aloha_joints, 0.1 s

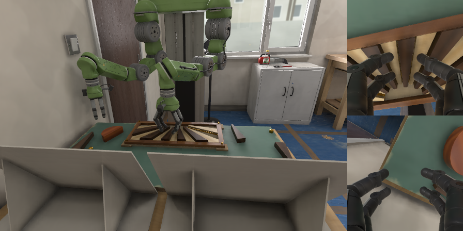R joints 31 -22 81 56 115 154 53, 421 -398 93, 0 0 -100, 85 52 0, 51, tips 19 -34 146, 18 34 146, -18 34 147, -18 -34 147. L joints -27 4 73 27 134 128 -122, 525 -25 76, 2 -1 -100, -22 -97 0, 37, tips 18 26 146, 18 -27 147, -18 -24 146, -18 23 146. Torso joints 695. Base. Camera 1261 111 472, -90 -14 -41, -13 99 -4
[-0.466, 0.069, 1.272, 0.470, 2.340, 2.236, -2.131, 0.30, 0.018, 0.026, 0.146, 0.018, -0.027, 0.147, -0.018, -0.024, 0.146, -0.018, 0.023, 0.146, 0.533, -0.377, 1.407, 0.980, 2.013, 2.681, 0.925, 0.41, 0.019, -0.034, 0.146, 0.018, 0.034, 0.146, -0.018, 0.034, 0.147, -0.018, -0.034, 0.147, 0.695, 0.000, 0.000, 0.000]

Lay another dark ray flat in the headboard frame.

[-0.411, 0.057, 1.318, 0.447, 2.310, 2.286, -2.183, 0.29, 0.018, 0.027, 0.146, 0.018, -0.026, 0.146, -0.018, -0.026, 0.146, -0.018, 0.026, 0.146, 0.532, -0.378, 1.407, 0.980, 2.012, 2.681, 0.926, 0.40, 0.019, -0.034, 0.146, 0.018, 0.033, 0.146, -0.018, 0.034, 0.147, -0.018, -0.034, 0.147, 0.695, 0.000, 0.000, 0.000]
